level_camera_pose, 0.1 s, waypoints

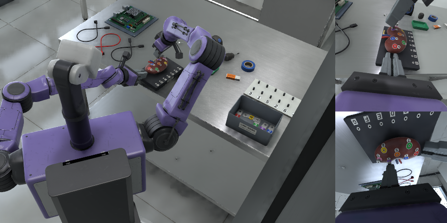R -5 1030 1218, -33 90 30, -66 0 -75, 0. L -66 1072 1132, 60 50 63, 72 0 -69, 8. Camera 1913, 3 76 65, 100 -4 0
R499757554467590530434500425000 L484768533560550563572500431008

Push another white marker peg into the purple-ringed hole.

R499754555467590529434500425000 L484769533560550563572500431009
